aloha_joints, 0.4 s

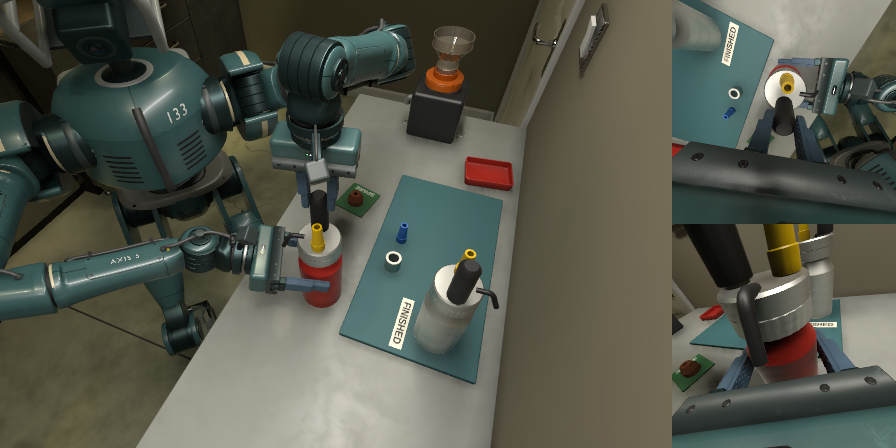R joints 93 12 -104 106 2 -29 -86, 447 201 939, 43 88 -23, 90 -44 0, 74. L joints 124 43 -91 92 -63 110 -162, 427 208 1085, 0 0 -100, -59 -81 0, 28. Torso joints 270. Base. Camera 791 58 1502, -57 28 -77, 44 90 0
[2.165, 0.743, -1.590, 1.607, -1.097, 1.923, -2.823, 0.25, 1.621, 0.207, -1.809, 1.847, 0.041, -0.505, -1.509, 0.68, 0.270, 0.000, 0.000, 0.000]

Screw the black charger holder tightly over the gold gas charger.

[2.161, 0.744, -1.590, 1.603, -1.092, 1.923, -2.826, 0.35, 1.620, 0.205, -1.812, 1.845, 0.042, -0.502, -1.510, 0.57, 0.270, 0.000, 0.000, 0.000]
